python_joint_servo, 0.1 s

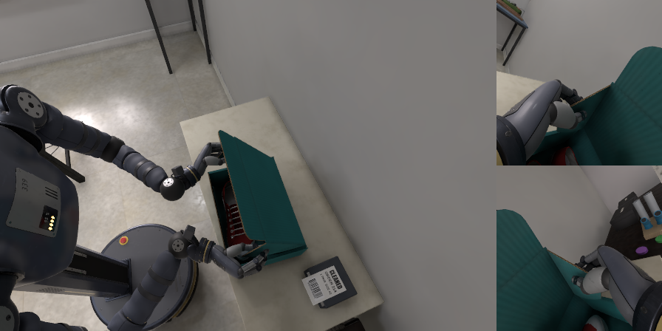R joints 7 15 -37 108 -66 -71 154, 569 -179 226, 98 14 -13, 15 -98 12, 0, tips 17 40 124, 25 53 125, 4 51 125, -12 49 121, -27 49 109. L joints 13 16 -48 106 -65 -80 157, 565 141 228, 98 -14 -12, -15 -98 -11, 3, tips 16 -39 124, 23 -58 126, 5 -56 125, -13 -53 121, -27 -52 108. Torso joints 744. Base. Camera 496 -300 950, 13 47 -88, 97 -26 0
right.servo_j([0.123, 0.266, -0.647, 1.888, -1.157, -1.233, 2.694])
right.gripper.move(0.000)
right.move_thumb(0.017, 0.040, 0.124)
right.move_index(0.025, 0.053, 0.125)
right.move_middle(0.004, 0.051, 0.125)
right.move_ring(-0.012, 0.049, 0.121)
right.move_little(-0.027, 0.049, 0.109)
left.servo_j([0.235, 0.280, -0.830, 1.851, -1.132, -1.401, 2.747])
left.gripper.move(0.003)
left.move_thumb(0.016, -0.039, 0.124)
left.move_index(0.023, -0.058, 0.126)
left.move_middle(0.005, -0.056, 0.125)
left.move_ring(-0.013, -0.053, 0.121)
left.move_little(-0.027, -0.052, 0.108)
torso.move(0.744)
base.move(0.000, 0.000, 0.000)

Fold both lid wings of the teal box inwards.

right.servo_j([0.125, 0.267, -0.651, 1.885, -1.151, -1.226, 2.689])
right.move_thumb(0.013, 0.069, 0.109)
right.move_index(0.020, 0.038, 0.119)
right.move_middle(0.005, 0.044, 0.121)
right.move_ring(-0.012, 0.047, 0.120)
left.servo_j([0.236, 0.282, -0.830, 1.850, -1.125, -1.396, 2.744])
left.gripper.move(0.007)
left.move_thumb(0.016, -0.036, 0.124)
left.move_index(0.023, -0.060, 0.126)
left.move_middle(0.005, -0.059, 0.125)
left.move_ring(-0.013, -0.056, 0.121)
left.move_little(-0.028, -0.056, 0.108)
